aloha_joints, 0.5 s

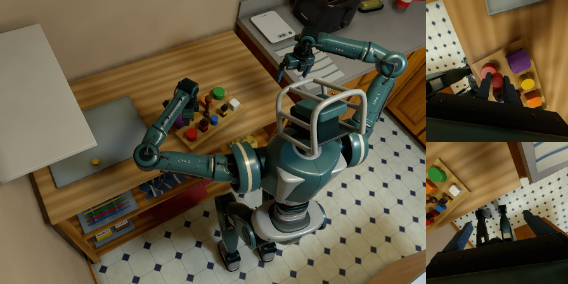R joints 149 29 -121 100 -42 87 -124, 386 -123 291, 1 0 -100, 0 -100 0, 110. L joints 99 73 -84 119 99 -101 124, 374 321 134, 1 0 -100, 98 -22 0, 25. Torso joints 329. Base. Camera -404 555 1299, 47 -23 -85, -29 -95 10
[1.721, 1.279, -1.472, 2.073, 1.723, -1.759, 2.160, 0.22, 2.594, 0.502, -2.109, 1.746, -0.727, 1.524, -2.170, 1.00, 0.329, 0.000, 0.000, 0.000]

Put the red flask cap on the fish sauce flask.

[1.758, 1.073, -1.500, 2.103, 1.767, -1.717, 2.687, 0.00, 2.594, 0.501, -2.109, 1.746, -0.726, 1.524, -2.169, 1.00, 0.329, 0.000, 0.000, 0.000]
